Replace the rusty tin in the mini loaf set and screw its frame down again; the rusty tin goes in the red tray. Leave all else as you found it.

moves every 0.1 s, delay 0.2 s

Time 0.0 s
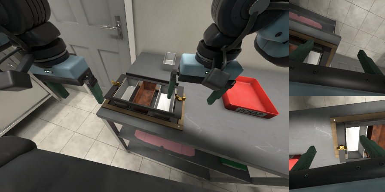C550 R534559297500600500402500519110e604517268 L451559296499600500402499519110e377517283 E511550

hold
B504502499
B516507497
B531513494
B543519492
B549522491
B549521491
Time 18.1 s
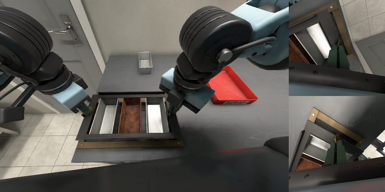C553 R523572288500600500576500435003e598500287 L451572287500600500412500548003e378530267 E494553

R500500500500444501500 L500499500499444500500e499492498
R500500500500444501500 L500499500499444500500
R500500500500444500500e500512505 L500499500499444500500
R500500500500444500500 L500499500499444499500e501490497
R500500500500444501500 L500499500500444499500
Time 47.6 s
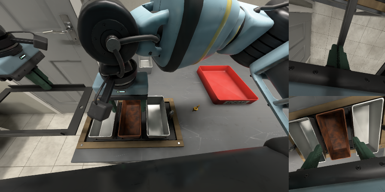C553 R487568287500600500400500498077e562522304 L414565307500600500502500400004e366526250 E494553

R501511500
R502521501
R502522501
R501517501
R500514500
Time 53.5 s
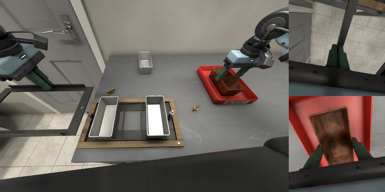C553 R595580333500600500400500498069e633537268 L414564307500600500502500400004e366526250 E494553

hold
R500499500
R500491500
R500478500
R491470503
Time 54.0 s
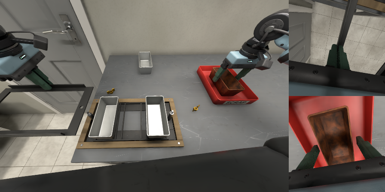C553 R595581333500600500400500498092e633537267 L414564307500600500502500400004e366526250 E494553

R477472509501500500500
R464481514
R456492516502499500500
R453499517
R453501518502500500500e472495528
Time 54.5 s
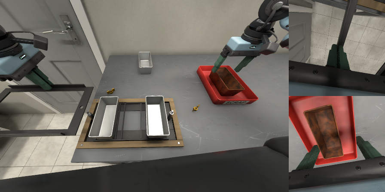C553 R586568336500600501400500498092e628533274 L414564307500600500502500400004e366526250 E494553

R452501519502500500500e470494527
R452501518502500501500e469495525
R453501518502499501500
R453500518503499500500
R452500518
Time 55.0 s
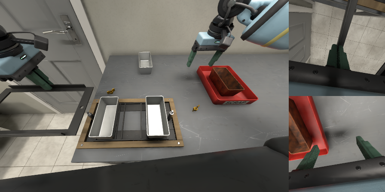C553 R558568347500600505400500497092e608530292 L414565307500600500502500400004e366527250 E494553

R452501517502500500500
R453501517503500501500
R453501518503499501500
R453500518503499500500
R452500518
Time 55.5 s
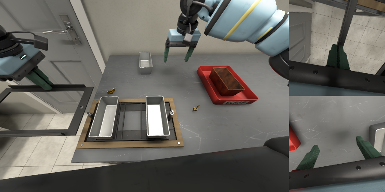C553 R535569356500600508400500497092e591530300 L414565307500600500502500400004e366526250 E494553

R453500518502500500500
R454500517503499500500
R461500515
R471500511502500500500
R482500508
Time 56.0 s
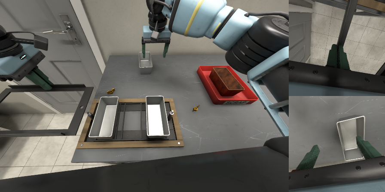C553 R509569366500599512400500495092e563528305 L414565307500600500502500400004e366526250 E494553

R491500505
R496500502
hold
hold
hold
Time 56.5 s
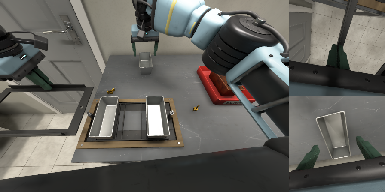C553 R500569369500599513400500495092e549528304 L414565307500600500502500400004e366527250 E494553

hold
R502510499
R503520497
R503522498
R501517499
R500514499
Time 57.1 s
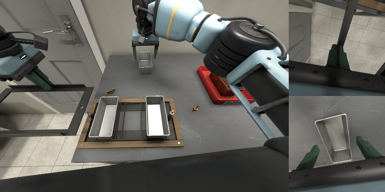C553 R501574369500599514400500495092e551530305 L414565307500600500502500400004e366527250 E494553

R500512500
R501507501
hold
hold
R500500499
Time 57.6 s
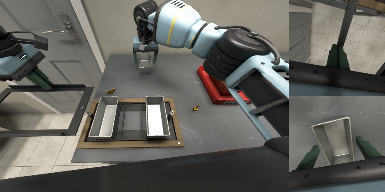C553 R501580369500599514400500495092e553534305 L414565307500600500502500400004e366527250 E494553

hold
R500500500
R500500500500500501495
hold
R500500500500500500495
hold
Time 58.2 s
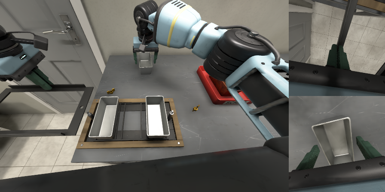C553 R501580369499599514400500495087e554534305 L414565307500600500502500400004e366527250 E494553

R500500500500500500495
hold
R500500500500500500495
hold
R500500500500500500495
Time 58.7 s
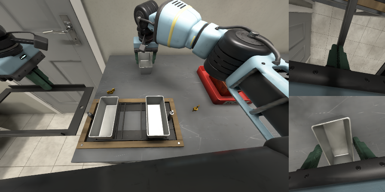C553 R501580369499599514400500495072e554534305 L414565307500600500502500400004e366527250 E494553

hold
R501500500500500500495
hold
R500497500
R500484500
R500468499
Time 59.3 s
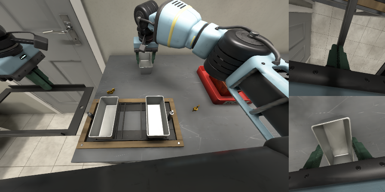C553 R501580369499599514400500495069e554534305 L414565307500600500502500400004e366527250 E494553

R499455496
R498452490
R495464476
R494479461
R493490451500501500500
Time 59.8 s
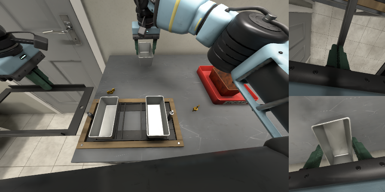C553 R500563367499599514400500495069e552525304 L414565307500600500502500400004e366527250 E494553

R493496448
R492500447e520496499
R491501446
R491500445
R492500446499501500500
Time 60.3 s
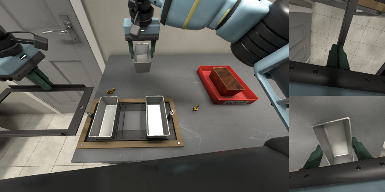C553 R496557342499599515400500496069e565522304 L414565307500600500501500400004e366527250 E494553

R492500447
R491500446
R491500446e495484496
R491500445e493478494
R491501446e489483495
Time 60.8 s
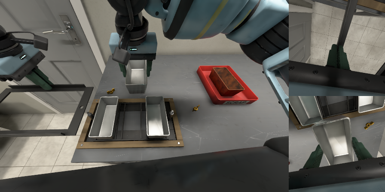C553 R492557314500599515400500497069e567520303 L414565307500600500502500400004e366527250 E494553

R492505448499501500500
R494518461
R496534475
R498537488
R499528496
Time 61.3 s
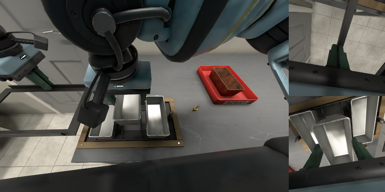C553 R487563286500599515400500498069e560515302 L414565307500600500502500400004e366527250 E494553

R500517499
R500508499
R500502500
hold
hold
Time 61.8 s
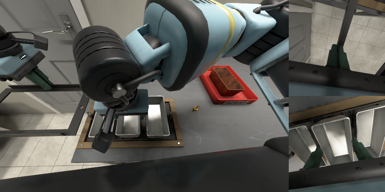C553 R487574284500599514400500498069e559520303 L414565307500600500502500400004e366526250 E494553

R501503501
R502506501
R502509500
R501511499
R500510499
R500507500
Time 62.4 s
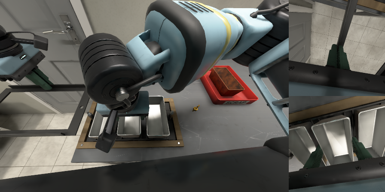C553 R488577284500599514400500498069e559522304 L414565307500600500502500400004e366527250 E494553

R500504500
hold
hold
R500501500500501500510
R500501500500501500507
R500501500500500500500
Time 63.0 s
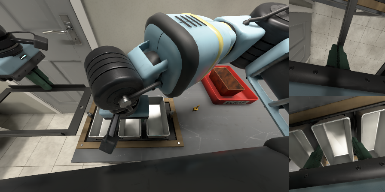C553 R487580284500599514400500498069e559523304 L414565307500600500502500400004e366527250 E494553

hold
R500491500 L508499500
R500477500e501483496 L521499500
R509469502499504500500 L535499500
R524472506498510500500 L545499500e518490524
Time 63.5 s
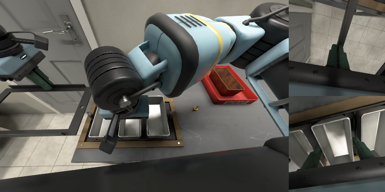C553 R487579284500599514400500498076e559523304 L415565307500600500502500400004e366526250 E494553

R537482509498515500500 L550500500e522490527
R542492510498517500500 L550499500e526491529
R543498510497518500500 L549499500e527492528
R544500511497519500500 L549499501e530493528
R544501511497518501500 L549499501e533492527
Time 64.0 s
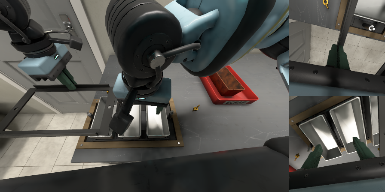C553 R503567288502599511402500521076e579517301 L441565307500600500502500400004e379521266 E494553

R544500511498518501500 L550499500e536492526
R544500510498519501500 L550499500e537493524
R543500510498519501500 L550500500e539493522
R543500511498518501500 L549500500
R543500511497518501500 L547500500
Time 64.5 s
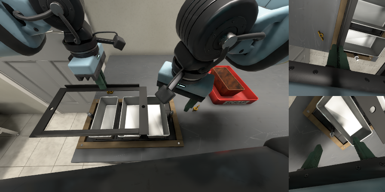C553 R525567293502600505414499550076e600520295 L465565308499600500502500400004e395518278 E494553

R543502510498518501500 L538505500
R542504510498518501500 L523513500
R532509508499514501500 L509514500
R517516505499508500500 L501507500
R506517502e506505495
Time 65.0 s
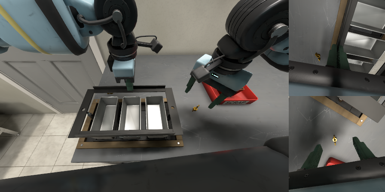C553 R548568298500600501436500577076e621526280 L486568308500600500502500400004e413518286 E494553

R501511500500500500500
R500504500
hold
hold
R500500500
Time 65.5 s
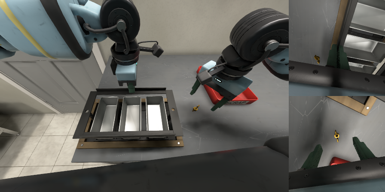C553 R553575300500600500441500581076e625529277 L486570308500600500502500400004e413519286 E494553

hold
L500501499
L500503498
L500506498
L500508499
L500509499
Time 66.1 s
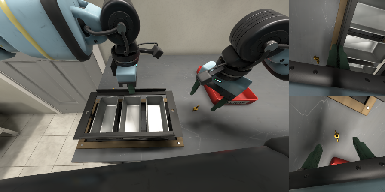C553 R553575300500600500441500581076e626530277 L486571308500600500501500400004e413519286 E494553

L500508500
L500505500
hold
hold
R500500500500500500460 L500501500501500500526
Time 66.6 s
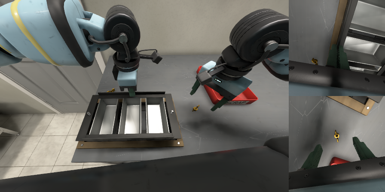C553 R553575300500600500441500581076e626530277 L486575307500600499502499400004e413521287 E494553

R500500500500500500460
R500500500500500500460
R500500500500500500469
hold
hold
L500498500
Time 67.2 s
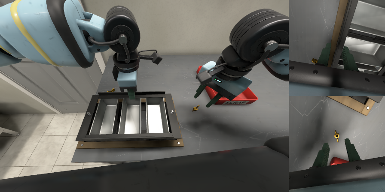C553 R553575300500600500441500581032e625530277 L486575307500600500502500400030e413521287 E494553

L498485501500499500500
L495473503500497500500
L485477508500490500500
L474490513500484500500
L469498516500481500500e479498491
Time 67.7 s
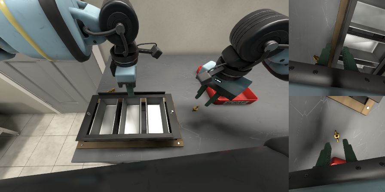C553 R553575300500600500441500581030e625530277 L485569308500600500503500400030e412519286 E494553

L469500517500481500500e480499491
L470500516500481500500e481500491
L470500516500481500500e482500491
L470503516500481500500
L472507515500483500500
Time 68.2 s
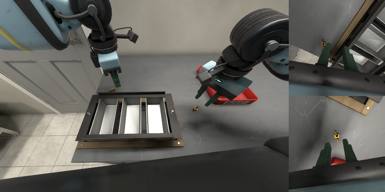C553 R553574300500600500441500581030e626529277 L470566316500600500536500407030e402517282 E494553

L481515509500489500500
L492520504500495500500
L498515501500498501500
L500507501
L500503500
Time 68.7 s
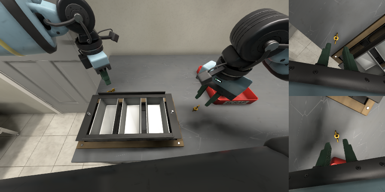C553 R553575300500600500441500581030e626529277 L459573322500600500558500418030e395521279 E494553

hold
hold
hold
R500510500 L500510500
R500520500 L500520500
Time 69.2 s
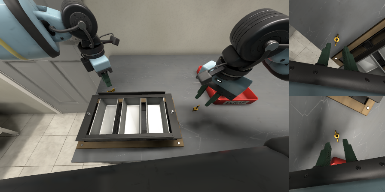C553 R553575300500600500441500581030e626529277 L459574322500600500558500419030e395522279 E494553

R500522500 L500522500
R500519500 L500519500
R500517500 L500517500
R500515500 L500515500
R500509500 L500509500
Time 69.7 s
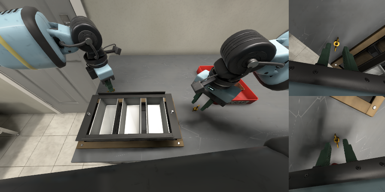C553 R553585300500600500441500581030e626534277 L459584322499600500558500419030e395527280 E494553

L500503500
hold
hold
R500500500500500500470 L500500500500500500470
hold
hold
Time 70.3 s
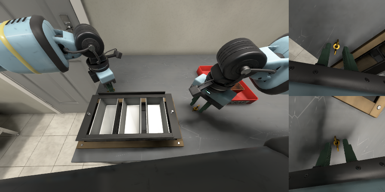C553 R553587300500600500441500581030e626535277 L459587322500600500558500419030e395528280 E494553

hold
hold
hold
R500493500 L500493500
R500480500 L500481500
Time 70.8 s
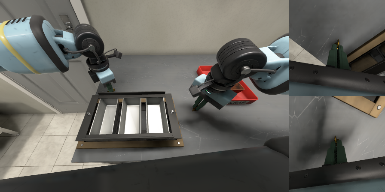C553 R553587300500600500441500581003e626535277 L459587322500600500558500419003e395528280 E494553

R500466500e499483499 L500468500e500482496
R500457500e497478499 L500459500e502477496
R496454498500496500500 L500455497500501500500
R489455496500488500500 L499455491500502500500
R480465493500477500500 L496464480500505500500
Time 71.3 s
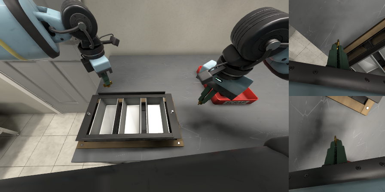C553 R553572300500600500441500580003e626529277 L459572322500600500558500419003e395522279 E494553

R471479489500467500500 L492477467500508500500
R465491486500461500500e472490522 L490489459499510500500
R464497486500459500500e469492522 L490496456499511500500e477497481
R464499487500459500500e468495522 L490500455499511500500e478498481
R466500487500461500500e467498521 L491500456499510500500e478500481
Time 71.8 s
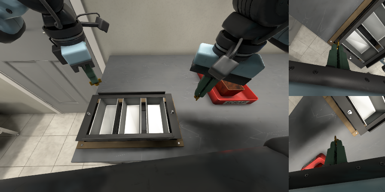C553 R539558294500600500407500538003e615521285 L455558306500600500547501412003e389514273 E494553

R471502489500467500500e471501517 L492502463499509500500e483502485
R479504492500476501500e479502512 L494504474499506500500e488502489
R487504495500485501500 L497504485499504500500
R494502498500493500500 L499502492
R498501499499497500500 L500501497500501500500
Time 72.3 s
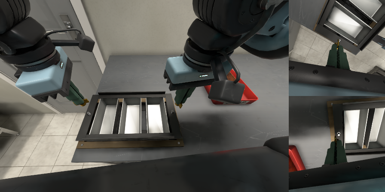C553 R524559289500600500402500480003e600520295 L451559288500600500533500406003e380515264 E494553

hold
L500500500
hold
hold
R500506501 L499506500
R501513501 L498513499
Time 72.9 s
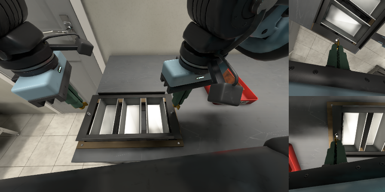C553 R523560288500600500403500475003e598521296 L451560286500600500531500405003e379515263 E494553

R501518501 L499518499
R500519500 L500519500
R500517500 L500517500
R500513500 L500513500
R500509500 L500509500
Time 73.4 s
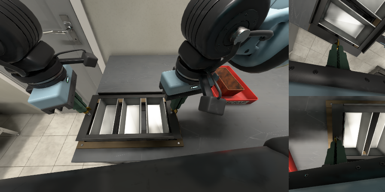C553 R523568289500600500403500475003e598526297 L450568286500600500531500405003e377520264 E494553

R500508499 L500509500
R500508500500500500500
hold
hold
R500496500 L500496501
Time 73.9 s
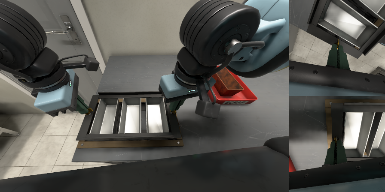C553 R523569289500600501403500475003e599527297 L450569287500600501531501405003e377520264 E494553

R500485500e500489498 L500485501
R500477500e499484497 L500477500e502485496
R500478499e498487498 L500479498e502486496
R500486500e498493499 L500486499
R500494500e499495499 L500494501
